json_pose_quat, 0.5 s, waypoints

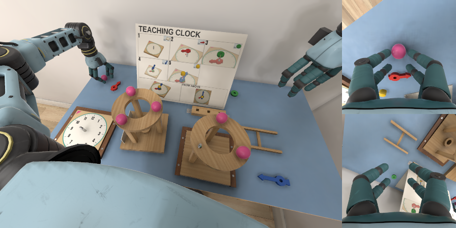R 483 -200 250, 0 0 -100, -66 75 0, 40, tips 18 -29 131, 19 28 131, -19 27 130, -19 -28 131. L 487 542 24, -2 -8 -100, 96 -29 0, 32, tips 19 25 131, 19 -24 131, -19 -24 130, -19 24 131. Head 21 58. Camera 117 26 517, 49 19 -85, 36 -93 0
{"right": {"position": [0.483, -0.200, 0.250], "rotation": [0.002, -0.353, 0.936, -0.001], "gripper": 0.040, "thumb": [0.018, -0.029, 0.131], "index": [0.019, 0.028, 0.131], "middle": [-0.019, 0.027, 0.130], "ring": [-0.019, -0.028, 0.131]}, "left": {"position": [0.487, 0.542, 0.024], "rotation": [0.024, 0.802, 0.597, -0.033], "gripper": 0.032, "thumb": [0.019, 0.025, 0.131], "index": [0.019, -0.024, 0.131], "middle": [-0.019, -0.024, 0.130], "ring": [-0.019, 0.024, 0.131]}, "head": [0.372, 1.014]}

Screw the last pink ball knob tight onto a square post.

{"right": {"thumb": [0.018, -0.028, 0.131]}, "left": {"position": [0.488, 0.542, 0.018], "rotation": [0.024, 0.802, 0.597, -0.031], "gripper": 0.022, "thumb": [0.019, 0.017, 0.131], "index": [0.019, -0.016, 0.131], "middle": [-0.019, -0.018, 0.131], "ring": [-0.019, 0.017, 0.131]}}
